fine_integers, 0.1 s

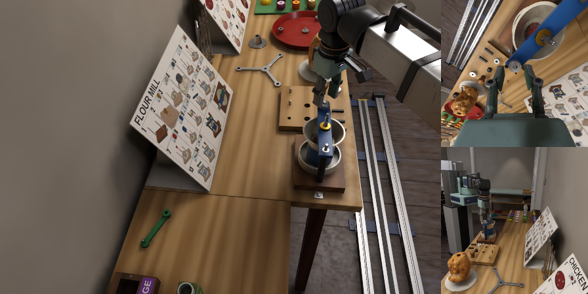R 634 -287 194, 0 0 -100, 26 97 0, 40. Camera 377 333 779, 48 -44 -76, -76 -64 -11
63371,-28729,19357,4136,31131,-7,3980

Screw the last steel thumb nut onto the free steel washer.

63869,-30647,21405,1349,31377,-4,3979
